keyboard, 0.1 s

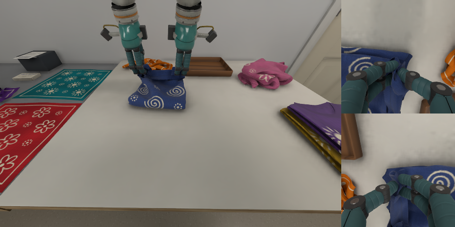R 33 171 417, -5 96 27, 0 27 -96, 0, tips 0 -8 143, 12 8 145, -12 8 145. L -104 173 430, 4 97 24, 4 -24 97, 0, tips 0 6 142, 12 -7 144, -12 -7 144. Base. Head 0 42. Camera 1049, 0 67 74, 100 0 0

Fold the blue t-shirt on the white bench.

R> f6 w3 L> f6 w4 i1
